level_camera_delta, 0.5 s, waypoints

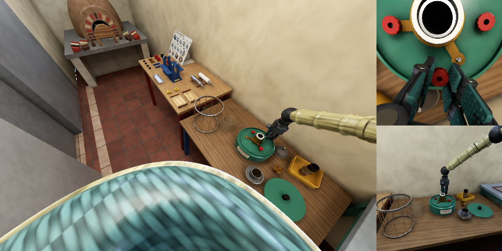R 591 773 489, 0 100 0, 26 0 97, 22. Base. Camera 1621, 0 79 61, 100 0 0

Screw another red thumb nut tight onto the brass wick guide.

R489498521501382500492 B500500500
